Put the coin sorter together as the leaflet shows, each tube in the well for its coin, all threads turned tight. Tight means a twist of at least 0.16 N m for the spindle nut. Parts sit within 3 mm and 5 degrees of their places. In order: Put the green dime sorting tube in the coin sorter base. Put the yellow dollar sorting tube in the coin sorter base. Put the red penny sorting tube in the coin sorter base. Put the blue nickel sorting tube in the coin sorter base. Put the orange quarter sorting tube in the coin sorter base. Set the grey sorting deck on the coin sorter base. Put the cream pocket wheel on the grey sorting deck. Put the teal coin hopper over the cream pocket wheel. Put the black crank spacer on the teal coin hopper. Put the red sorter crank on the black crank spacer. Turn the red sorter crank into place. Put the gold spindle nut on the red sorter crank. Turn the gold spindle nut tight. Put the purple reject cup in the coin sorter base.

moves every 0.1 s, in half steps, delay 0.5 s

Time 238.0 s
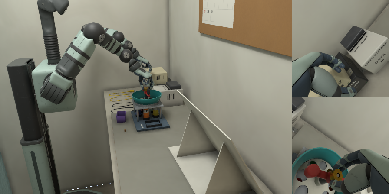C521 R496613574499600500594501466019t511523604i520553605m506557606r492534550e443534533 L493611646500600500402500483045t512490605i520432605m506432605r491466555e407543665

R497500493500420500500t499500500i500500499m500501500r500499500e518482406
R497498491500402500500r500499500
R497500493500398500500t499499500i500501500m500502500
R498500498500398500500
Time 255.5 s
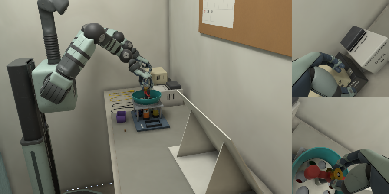C521 R495613574500600500595500470019t506523604i522553605m506557606r492536547e443533531 L493610646500600500402500483045t512490605i520432605m506432605r491466555e407543665

Rt504490500i500509499m500507499r500499504
Rt505489501i499513500m499510500r500498505
Rt504490500i499512500m499510500r500498506
Rt502490500i499511500m499511500r500499505
Rt501492500i499507500
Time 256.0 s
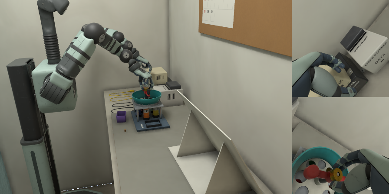C521 R495613574500600500595500470024t507521604i521556605m506559606r492536547e443533531 L493610646500600500402500483045t512490605i520432605m506432605r491466555e407543665

Rm500503500
Rt501498500
hold
hold
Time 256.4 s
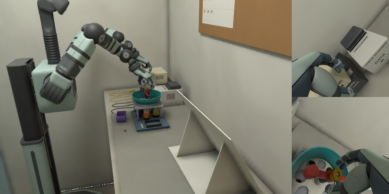C521 R495613574500600500595500470053t512507604i520572605m505574605r492533554e443533531 L493610646500600500402500483045t512490605i520432605m506432605r491466555e407543665

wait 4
R498484498
R498458498
R492446497500494500500
R484450497500482500500
R478468496500470500500
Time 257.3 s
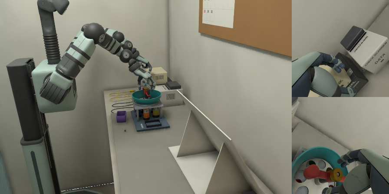C521 R495613574500600500595500470058t512504604i520574605m505575605r492534555e443533531 L493610646500600500402500483045t512490605i520432605m506432605r491466555e407543665

R477486494500466500500
R475500494500464500500e505492448
R474504496500464500500
R476508496500464500500
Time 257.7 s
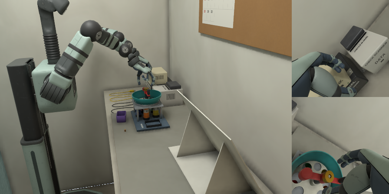C521 R494602574500600500598500478058t512504604i520574605m505575605r492534555e439529527 L493610646500600500402500483045t512490605i520432605m506432605r491466555e407543665

R476508496500464500500
R474508496500464500500
R474508496500466500500
R474508496500466500500
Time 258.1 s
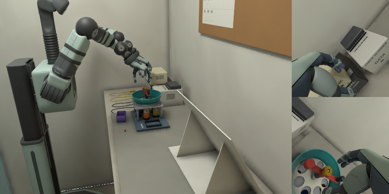C521 R489602573500600500600500506058t512504604i520574605m505575605r492534555e439526517 L493610646500600500402500483045t512490605i520432605m506432605r491466555e407543666

R474508496500464500500
R476510496500464500500
R476510496500464500500
R474508496500464500500
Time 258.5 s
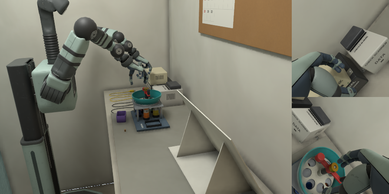C521 R484604572500600500596500529058t512504604i520574605m505575605r492534555e439526507 L493610646500600500402500483045t512490605i520432605m506432605r491466555e407543666

R474508496502466502500
R474510496500466502500
R476508496500464500500e514522464
R476508498500464500500
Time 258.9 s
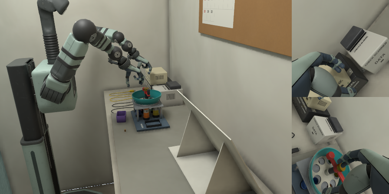C521 R479606572501600500583500556058t512504604i520574605m505575605r492534555e441528498 L493610646500600500402500483045t512490605i520432605m506432605r491466555e407543666

R476510496500464500500
R474510496500464500500
R474510496500464500500
R474512496500464500500
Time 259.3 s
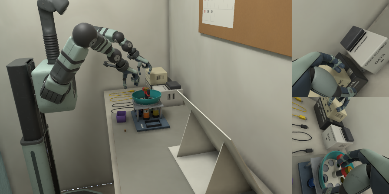C521 R474607571500600500567500574058t512504604i520574605m505575605r492534555e443532490 L493610646500600500402500483045t512490605i520432605m506432605r491466555e407543665

R474516496500464500500
R476518496500466500500
R476522498500466500500
R474530498500464500500
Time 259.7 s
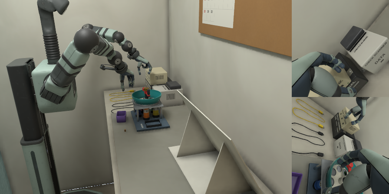C521 R468609570500600500542500591058t512504604i520574605m505575605r492534555e445536484 L493610646500600500402500483045t512490605i520432605m506432605r491466555e407543665

R474540496500464500500
R480548497500472500500
R486556498500482500500
R492558499500490500500e529532509
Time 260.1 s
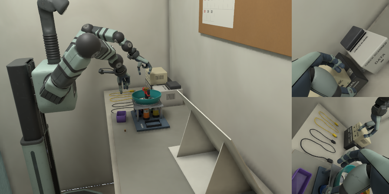C521 R464613570500600500520500598058t512504604i520574605m505575605r492534555e447540481 L493610646500600500402500483045t512490605i520432605m506432605r491466555e407543665

R496558499e529534509
R498556498
R498554498
R498542500
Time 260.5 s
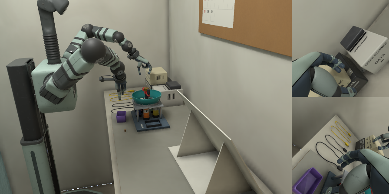C521 R460625569500600500498500600058t512504604i520574605m505575605r492534555e452545482 L493610646500600500402500483045t512490605i520432605m506432605r491466555e407543665

R498520500
hold
hold
hold
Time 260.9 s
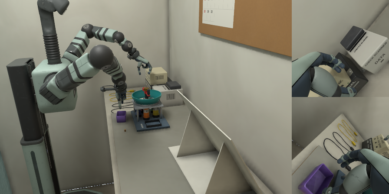C521 R460635569500600500497500600058t512504604i520574605m505575605r492534555e458551484 L493610646500600500402500483045t512490605i520432605m506432605r491466555e407543665

hold
R500500498
R502500498
hold
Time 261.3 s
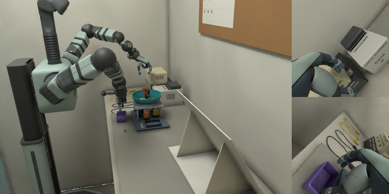C521 R460638569500600500497500600058t512504604i520574605m505575605r492534555e459553484 L493610646500600500402500483045t512490605i520432605m506432605r491466555e407543665

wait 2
R496514499t500497500i500503500m500502500
R494526497t500494500i500506500m500506500
R496530497t500491500i500509500m500509500
R498528498500502500500t500491500i500509500m500509500
